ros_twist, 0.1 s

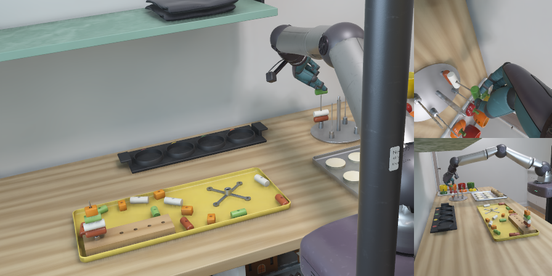R 764 -235 958, -28 -69 -67, 95 -9 -31, 3, tips 15 34 124, 16 60 125, 7 43 69, -10 41 61, -22 40 55. Base. Camera -553 526 1498, 87 -26 -41, -32 -94 -9

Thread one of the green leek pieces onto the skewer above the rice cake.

twist: {linear: {x: 0.004, y: 0.003, z: -0.132}, angular: {x: 0.00, y: 0.00, z: 0.00}}
gripper: {position: 0.000}
thumb: {thumb_x: 0.000, thumb_y: 0.000, thumb_z: 0.000}
index: {index_x: 0.000, index_y: 0.000, index_z: 0.000}
middle: {middle_x: 0.000, middle_y: 0.000, middle_z: 0.000}
ring: {ring_x: 0.000, ring_y: 0.000, ring_z: 0.000}
little: {little_x: 0.000, little_y: 0.000, little_z: 0.000}
cmd_vel: {linear: {x: 0.000, y: 0.000}, angular: {z: 0.00}}
